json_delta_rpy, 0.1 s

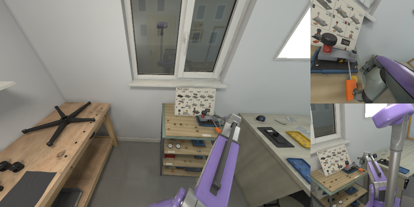R 510 -546 117, 14 1 -99, 61 -79 7, 49, tips 15 16 122, 24 79 123, 6 79 122, -9 31 76, -18 33 68. Base. Camera 41 149 798, 79 -18 -59, -23 -97 0

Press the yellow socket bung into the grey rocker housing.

{"arm": {"position": {"x": 2.7, "y": -3.9, "z": 1.1}, "rotation": {"roll": 0.1, "pitch": -1.1, "yaw": 7.1}, "grip": 0.53, "little": {"little_x": 0.5, "little_y": -0.1, "little_z": 1.2}}}
